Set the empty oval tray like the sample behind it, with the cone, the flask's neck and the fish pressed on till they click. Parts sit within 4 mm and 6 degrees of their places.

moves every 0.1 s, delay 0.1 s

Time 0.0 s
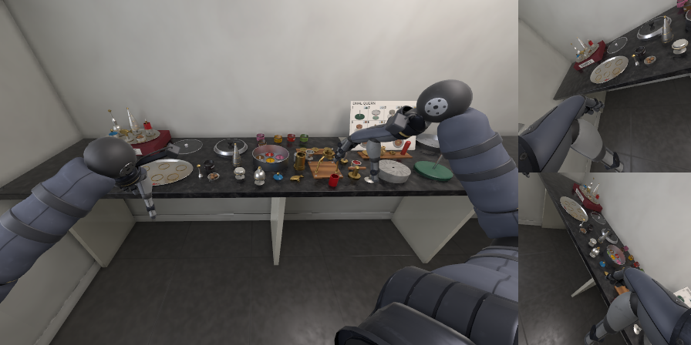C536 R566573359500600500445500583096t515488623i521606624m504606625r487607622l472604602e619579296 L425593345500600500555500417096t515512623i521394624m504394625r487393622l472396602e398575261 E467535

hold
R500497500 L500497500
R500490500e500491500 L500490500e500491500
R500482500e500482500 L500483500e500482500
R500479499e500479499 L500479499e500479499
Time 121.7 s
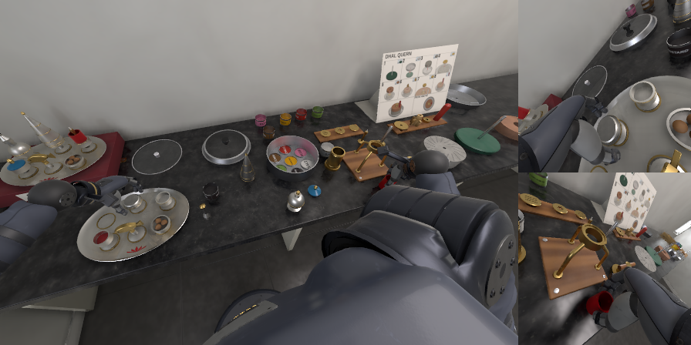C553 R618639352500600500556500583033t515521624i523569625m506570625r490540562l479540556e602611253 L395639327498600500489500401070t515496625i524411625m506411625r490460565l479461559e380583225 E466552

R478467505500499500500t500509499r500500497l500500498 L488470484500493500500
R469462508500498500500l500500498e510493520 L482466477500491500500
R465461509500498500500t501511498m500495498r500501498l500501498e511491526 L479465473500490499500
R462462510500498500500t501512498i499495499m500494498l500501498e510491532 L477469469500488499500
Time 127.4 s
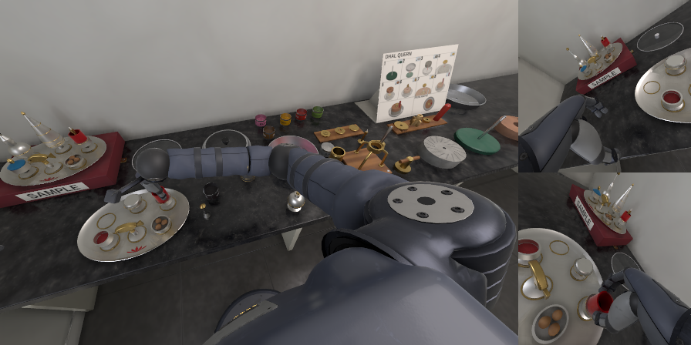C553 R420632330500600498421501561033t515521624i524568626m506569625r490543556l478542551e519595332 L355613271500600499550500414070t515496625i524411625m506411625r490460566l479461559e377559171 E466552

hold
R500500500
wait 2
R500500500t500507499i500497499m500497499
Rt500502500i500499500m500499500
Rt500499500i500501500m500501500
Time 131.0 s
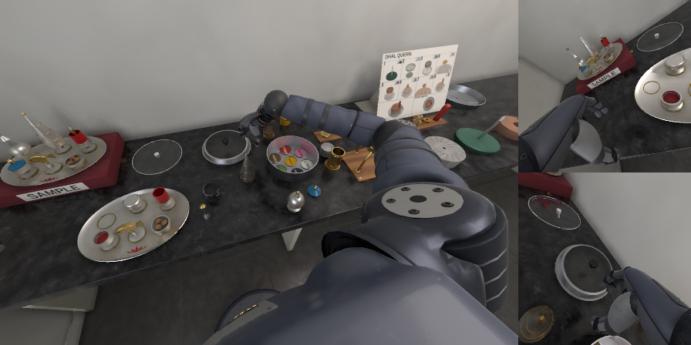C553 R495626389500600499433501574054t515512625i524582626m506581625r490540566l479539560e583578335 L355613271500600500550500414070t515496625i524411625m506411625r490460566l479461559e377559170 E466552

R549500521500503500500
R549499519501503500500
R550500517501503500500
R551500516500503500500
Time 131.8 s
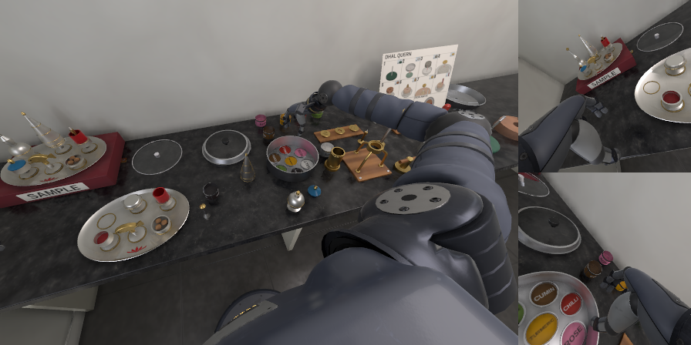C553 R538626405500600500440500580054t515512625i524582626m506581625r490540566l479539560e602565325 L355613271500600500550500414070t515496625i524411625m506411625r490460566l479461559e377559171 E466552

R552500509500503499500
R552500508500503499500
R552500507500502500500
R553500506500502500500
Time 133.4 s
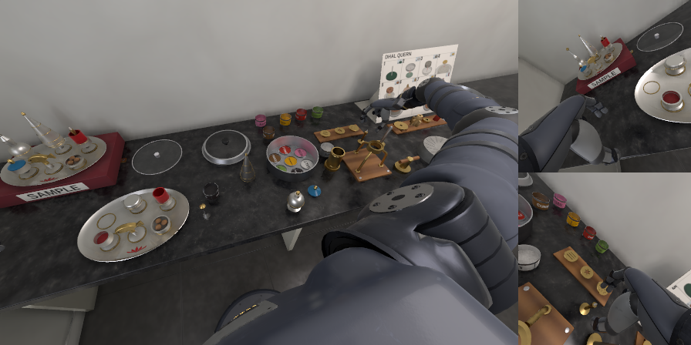C553 R617626413499600500451500587054t515512625i524582626m506581625r490540566l479539560e608560320 L355613271500600499550500414070t515496625i524411625m506411625r490460566l479461559e377559170 E466552

hold
hold
R500506501t500504500i500496500m500496500
R501513502500501499500t500512500i500488500m500488500
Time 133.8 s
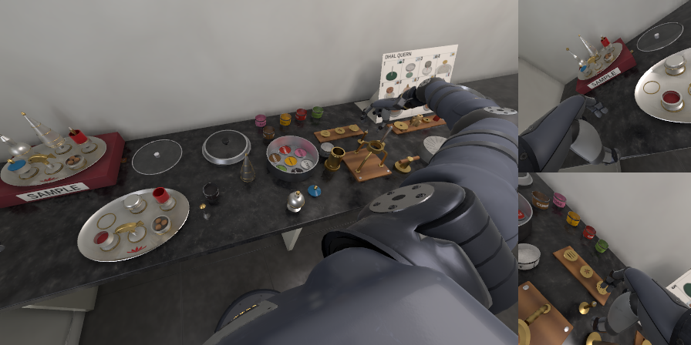C553 R617626413500600500451500587054t515512625i524581626m506581625r490540566l479539560e608560321 L355613271500600499550500414070t515496625i524411625m506411625r490460566l479461559e377559171 E466552

R500518501t500512500i500488500m500488500
R500520500t500502500i500499500m500499500
R500517500t500506499i499497499m500497499r500500499l500501498e494508506
R500511500t500499500i500498500m500499500r499500500l500500499
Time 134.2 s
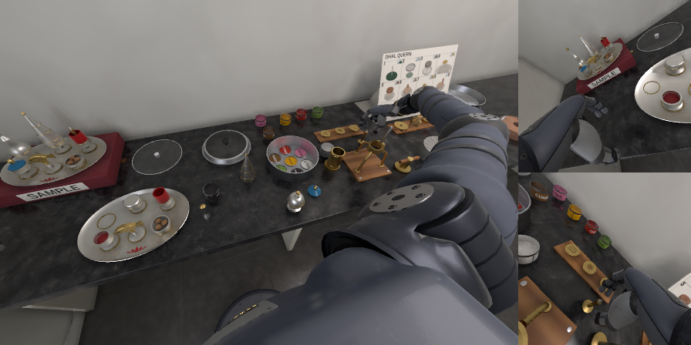C553 R617634413500600500452500588036t515521625i524572626m506572626r490540566l479539560e605564322 L355613271500600499550500414070t515496625i524411625m506411625r490460566l479461559e377559170 E466552

R500504500t500504499i500495499m500495499r500500499
Rt500507499i500495500m500495499r500500497l501500498
Rt500501500i499500500m500499500r500500501l501500501
Rt500504500i500499500m500499500r500500501l501500500
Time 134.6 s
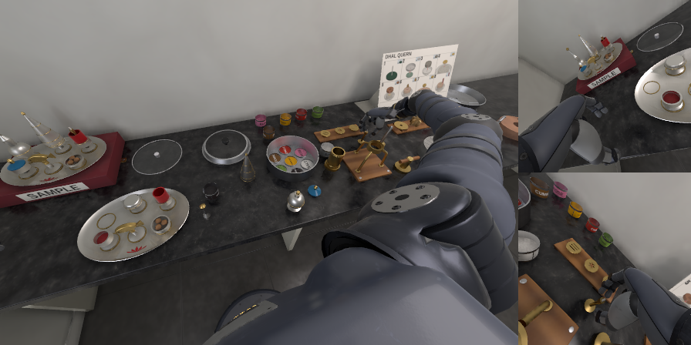C553 R617636413500600500452500588024t515527624i524567625m506566624r490540564l479539558e604565323 L355613271500600499550500414070t515496625i524411625m506411625r490460566l479461559e377559171 E466552

Rt500501501i500497501m500497501r500500502l500500502
Rt500503500i500496500
Rt500504500i500495500m500496500
Rt500504500i500494500m500495500
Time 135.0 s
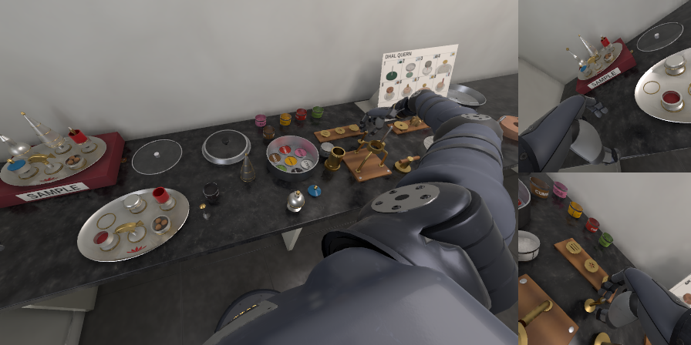C553 R617636413500600500452500588020t515529624i523564625m506564625r490540566l479539560e604565323 L355613271500600499550500414070t515496625i524411625m506411625r490460566l479461559e377559170 E466552

Rt500504500m500495500
Rt500504500i500494500m500495500
Rt500504500i500494500m500495500
Rt500504500i500494500m500495500
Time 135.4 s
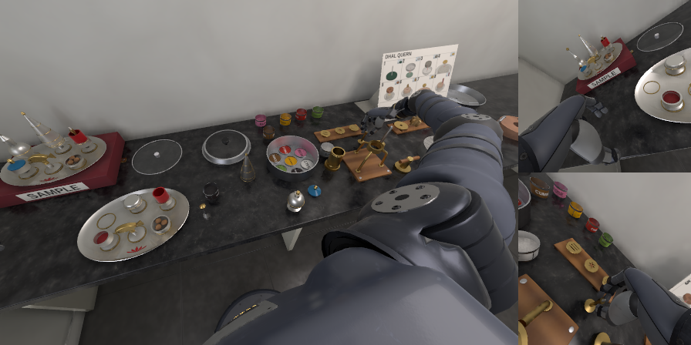C553 R617636413500600500452500588008t515534624i524557626m506558625r490540566l479539560e604565323 L355613271500600499550500414070t515496625i524411625m506411625r490460566l479461559e377559170 E466552

Rt499500500m500495500
Rt500503499i500497499m500499499l500500499
R500499500t500507498i499497498m500498498r500500497l500500498
R500491500t501507498i499498499m500499499l501500497
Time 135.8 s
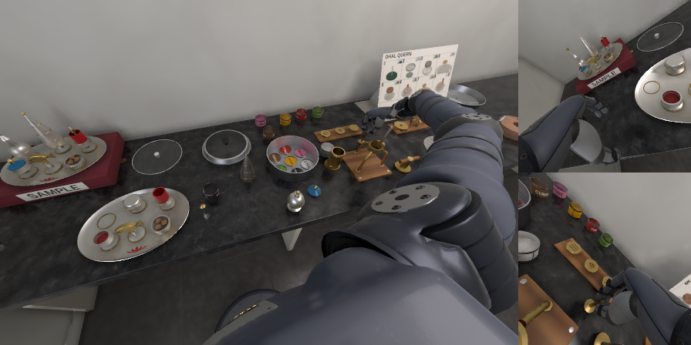C553 R617636413500600500452500588005t515535624i524554626m506555625r490540565l478539559e604565323 L355613271500600499550500414070t515496625i524411625m506411625r490460566l479461559e377559170 E466552

R498479500500499500500t501507498i499497499m500497499r500500497
R491466501r500500497l501500497
R482458501500498500500
R474456500500497500500
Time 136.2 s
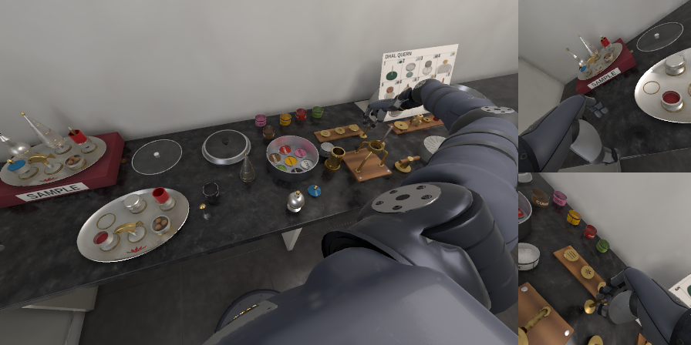C553 R613623414501600500450500587004t515536624i524554626m507556626r490540561l479539555e608557320 L355613271500600499550500414070t515496625i524411625m506411625r490460566l479461559e377559170 E466552

R467460500500496501500m499496498r500501499l500501499
R459470500500496501500r500501499
R452481499500495500500i499496499r500501499l500501499
R449491498500495500500r499501499
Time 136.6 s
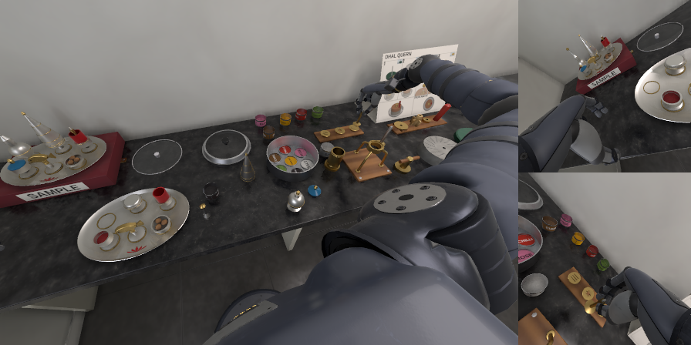C553 R596610413501600500445500584003t515536624i524554626m506555625r490541560l479540554e611550316 L355613271500600499550500414070t515496625i524411625m506411625r490460566l479461559e377559171 E466552

R447497498500495501500
R446499498500495501500
R446500497500495500500
R447500496500495500500
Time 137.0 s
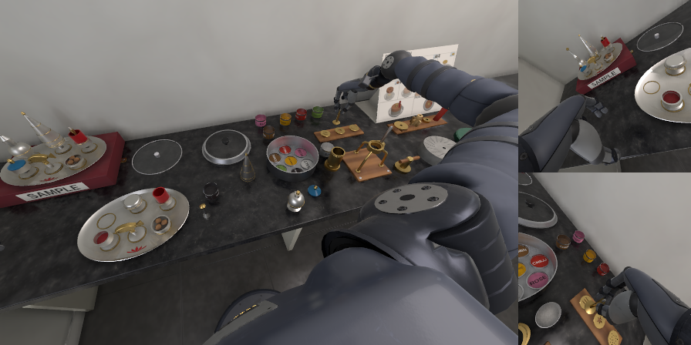C553 R573609412501600500439500579003t515536624i524554626m506555625r490541560l479540554e610553318 L355613271500600499550500414070t515496625i524411625m506411625r490460566l479461559e377559170 E466552

R447500496500495501500
R447500494500495501500
R447500492500495500500
R448500489500495500500
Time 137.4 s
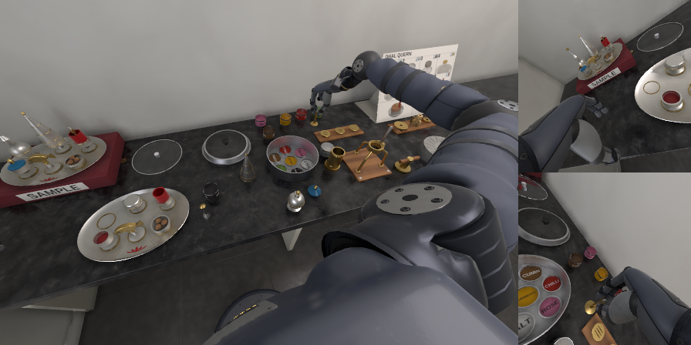C553 R550609409500600500433500575003t515536624i524554626m506555625r490541560l479540554e606559323 L355613271500600499550500414070t515496625i524411625m506411625r490460566l479461559e377559170 E466552

R449500487500495500500
R449500486500495500500e486510512
R449500485500495500500
R449499485500495501500
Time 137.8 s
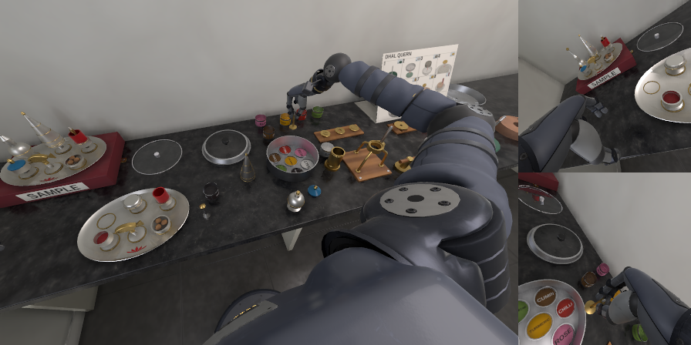C553 R531609404501600500429500570003t515536624i524554626m506555625r490541560l479540554e601563327 L355613271500600499550500414070t515496625i524411625m506411625r490460566l479461559e377559171 E466552

R449500484500495501500
R449500483500495500500
R450500481500495500500
R451500478500495500500
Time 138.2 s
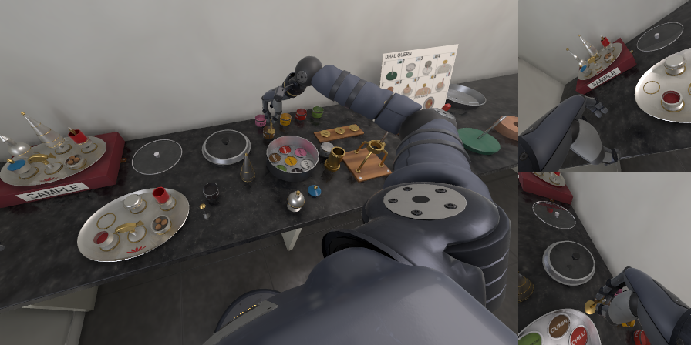C553 R506609395500600500423500564003t515536624i524554626m506555625r490541560l479540554e589570334 L355613271500600499550500414070t515496625i524411625m506411625r490460566l479461559e377559170 E466552

R452500476500495500500
R453499475500495500500
R454500474500495500500
R454500473500495500500
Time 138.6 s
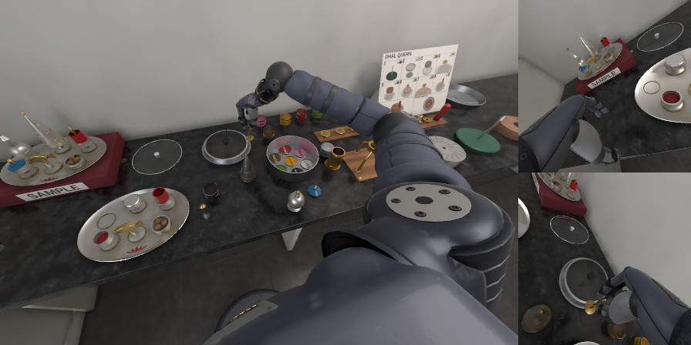C553 R486609384500600500418500558003t515536624i524554626m506555625r490541560l479540554e578575339 L355613271500600499550500414070t515496625i524411625m506411625r490460566l479461559e377559171 E466552

R455500473500495500500e469506510
R455500472500495500500
R455499471500495501500
R456500469500495501500
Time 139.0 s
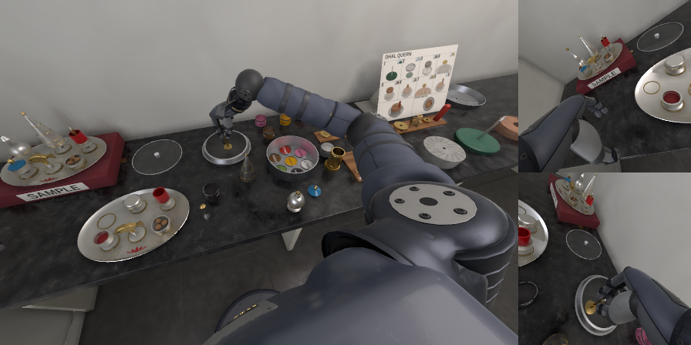C553 R469609374501600500415500552003t515536624i524554626m506555625r490541560l479540554e567578342 L355613271500600499550500414070t515496625i524411625m506411625r490460566l479461559e377559170 E466552

R458500467500495500500
R460500466500495500500
R461499465500495500500
R461500463500495500500
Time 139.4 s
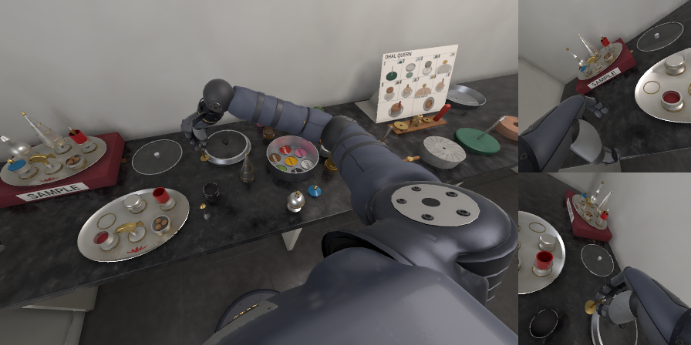C553 R451609359500600500411500546003t515536624i524554626m506555625r490541560l479540554e552581343 L355613271500600499550500414070t515496625i524411625m506411625r490460566l479461559e377559170 E466552

R461500463500495500500e463502499
R462500463500496500500e462501497
R462500464500496501500e462501495
R464502465500495501500
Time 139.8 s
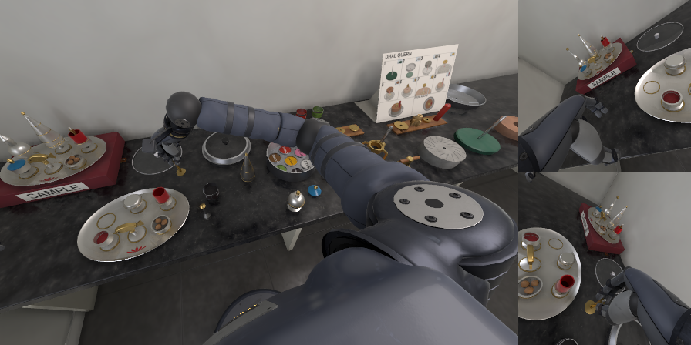C553 R434609343500600500408500540003t515536624i524554626m506555625r490541560l479540554e536583343 L355613271500600499550500414070t515496625i524411625m506411625r490460566l479461559e377559171 E466552

R468504468500496500500
R477507476500497500500
R486509486
R495507494
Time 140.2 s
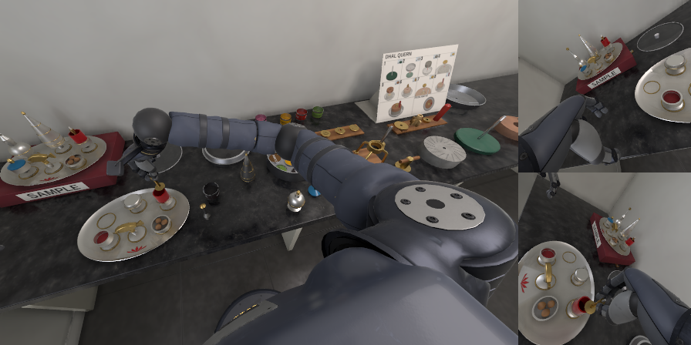C552 R422611331500600500406500535003t515536624i524554626m506555625r490541560l479540554e522584339 L355613271500600500550500414070t515496625i524411625m506411625r490460566l479461559e378559171 E466552

R499503498
hold
hold
hold
hold
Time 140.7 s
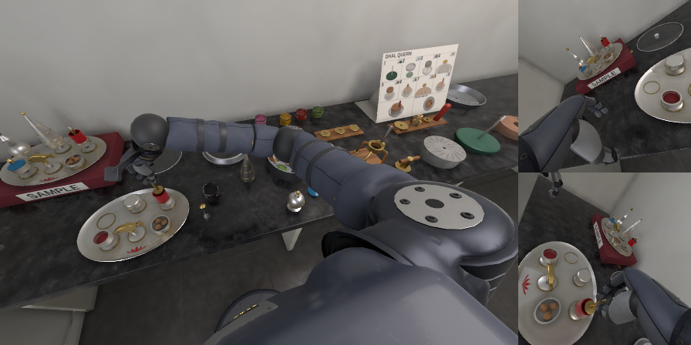C553 R421613330500600500406500535003t515536624i524554626m506555625r490541560l479540554e520585338 L355613271500600499550500414070t515496625i524411625m506411625r490460566l479461559e377559170 E466552

Ri499495498m501498499r500501499
hold
hold
R500501500499500502500
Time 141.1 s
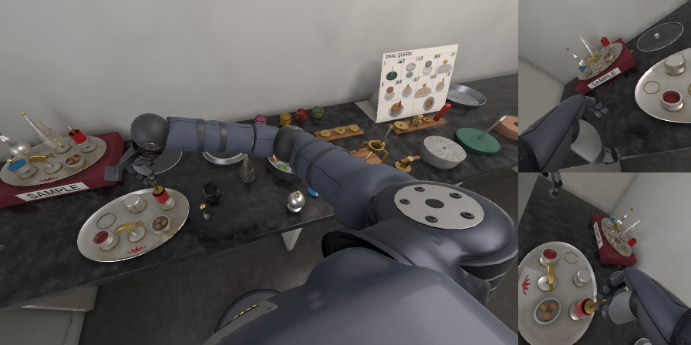C553 R421613330500600500406500535003t515536624i524553626m507555625r490542559l479540554e521585338 L355613271500600499550500414070t515496625i524411625m506411625r490460566l479461559e377559170 E466552

R500504501498500503500
R500508501498500503500
R500511500
R500513500
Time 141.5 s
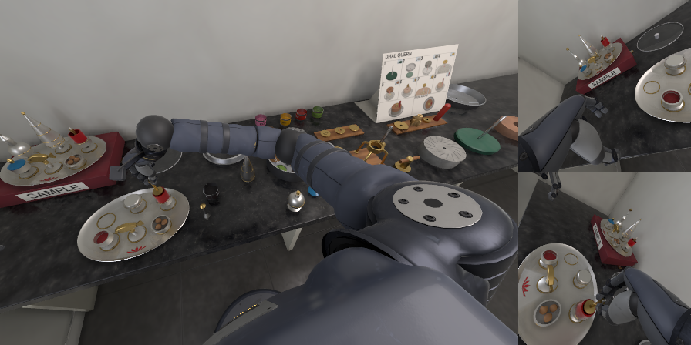C553 R421615330496600498406497535003t515536624i524553626m507555625r490542559l479540554e523587338 L355613271500600499550500414070t515496625i524411625m506411625r490460566l479461559e377559170 E466552

R500515500
R500516500
R501516500
R501514500
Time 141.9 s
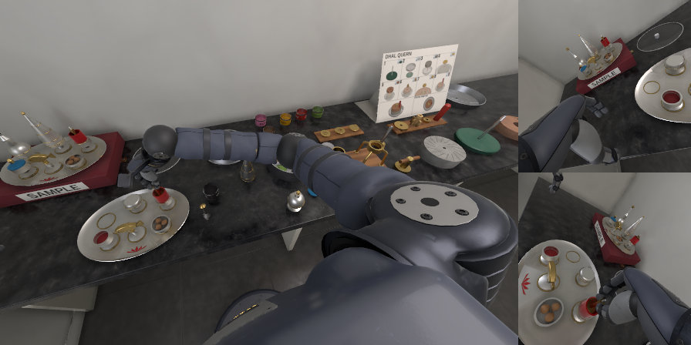C553 R421621330497600498406497535003t515536624i524553626m507555625r490542559l479540554e523590337 L355613271500600500550500414070t515496625i524411625m506411625r490460566l479461559e377559171 E466552

R501512500
R500507500
hold
R500501499
